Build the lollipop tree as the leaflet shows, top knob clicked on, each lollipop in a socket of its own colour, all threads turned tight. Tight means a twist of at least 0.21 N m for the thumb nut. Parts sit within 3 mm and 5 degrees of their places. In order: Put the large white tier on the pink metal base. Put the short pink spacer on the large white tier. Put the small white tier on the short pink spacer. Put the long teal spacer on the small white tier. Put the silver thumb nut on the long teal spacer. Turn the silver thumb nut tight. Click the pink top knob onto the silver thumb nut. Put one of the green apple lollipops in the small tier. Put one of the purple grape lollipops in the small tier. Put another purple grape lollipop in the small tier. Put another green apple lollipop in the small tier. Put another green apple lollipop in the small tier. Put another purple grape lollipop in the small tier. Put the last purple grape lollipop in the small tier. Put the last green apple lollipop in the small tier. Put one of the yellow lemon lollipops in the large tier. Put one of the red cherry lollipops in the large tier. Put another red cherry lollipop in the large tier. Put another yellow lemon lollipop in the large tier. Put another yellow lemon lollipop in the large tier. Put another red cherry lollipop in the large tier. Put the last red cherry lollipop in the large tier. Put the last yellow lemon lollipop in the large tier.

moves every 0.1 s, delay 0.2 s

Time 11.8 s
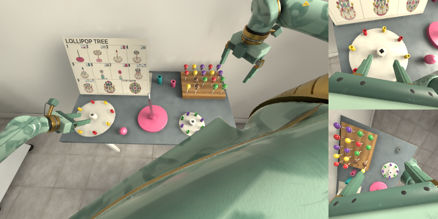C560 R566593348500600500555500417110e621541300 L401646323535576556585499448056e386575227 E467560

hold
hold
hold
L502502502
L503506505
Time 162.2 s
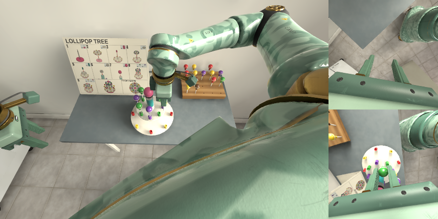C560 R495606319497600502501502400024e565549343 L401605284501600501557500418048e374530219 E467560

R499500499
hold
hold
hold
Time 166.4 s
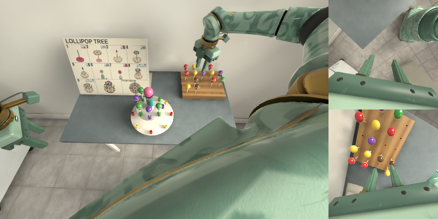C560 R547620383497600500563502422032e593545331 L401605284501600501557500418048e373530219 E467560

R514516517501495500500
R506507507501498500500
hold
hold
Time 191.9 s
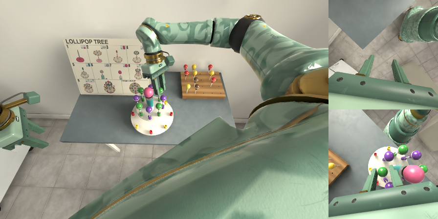C560 R494611338512592463445475420032e558554343 L401605284501600501557500418048e373530219 E467560

R513479518503484499500
R524488520505475499500
R532498520506469499500
R534502521506466500500
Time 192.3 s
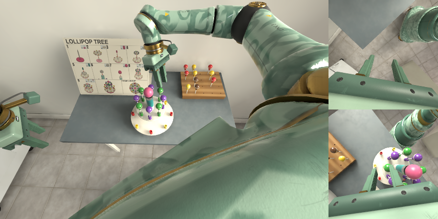C560 R499604344521594471465480409032e558545344 L401605284501600501557500418048e373530219 E467560

R533504521506465501500
R532507521506466501500
R531514521506467501500
R530523521506467502500
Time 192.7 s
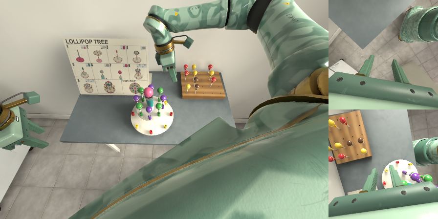C560 R513606354529596494514489401032e567539344 L401605284501600501557500418048e373530219 E467560

R529533520505467503500
R527544518504469504500
R521544515503475504500
R515536510503482503500
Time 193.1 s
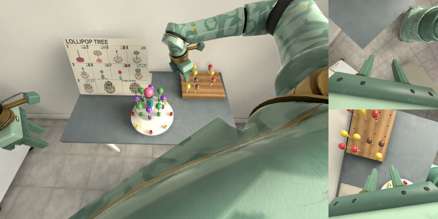C560 R524620362523596514557498418032e578542340 L401605284501600501557500418048e373530219 E467560

R509521506502490502500
R504509502501496501500
hold
hold
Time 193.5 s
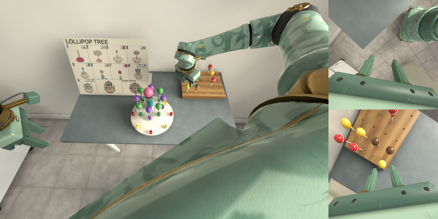C560 R529630366517596520571502430032e582546338 L401605284501600501557500418048e373530219 E467560

R501504501500500500506
R502509502
R503516503
R504520504
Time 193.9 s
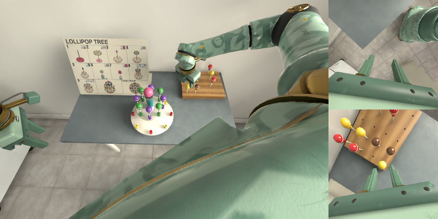C560 R529632366517596520571502430038e582547338 L401605284501600501557500418048e373530219 E467560

R504517504
R502512502
R501506501
hold
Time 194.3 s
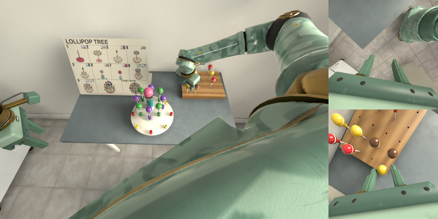C560 R530640367517597520571502430038e581550338 L401605284501600501557500418048e373530219 E467560

hold
hold
R500499499500500500462
hold
hold
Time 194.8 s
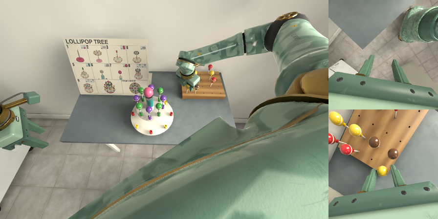C560 R530640368517597520571502430027e580551338 L401605284501600501557500418048e373530219 E467560

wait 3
R500495500
R500488500
R500476500
R500463499
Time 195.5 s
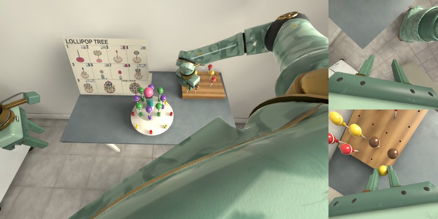C560 R530639368517597520571502430024e581549338 L401605284501600501557500418048e373530219 E467560

R498454490
R496452474
R495453462
R494454459
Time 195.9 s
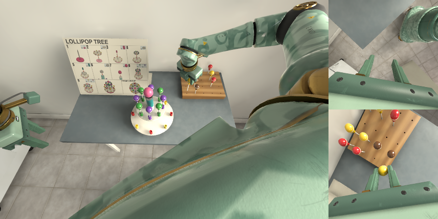C560 R530623365516596521571503430024e587542336 L401605284501600501557500418048e373530219 E467560

R494455460
R494455461
R490456460
R482459460500500499500
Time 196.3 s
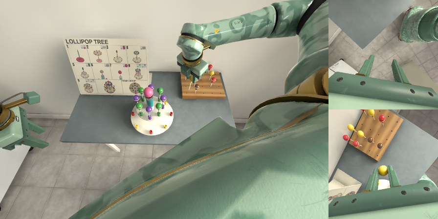C560 R528603348517596521572503430024e590536334 L401605284501600501557500418048e373530219 E467560

R471467462
R458479468
R449489473
R444495476500500499500
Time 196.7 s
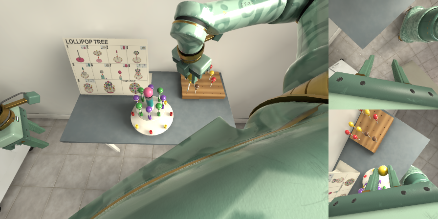C560 R519588332517596522572503431024e576530341 L401605284501600501557500418048e373530220 E467560

R443499478
R443500478
R443501478
R443502478500500501500
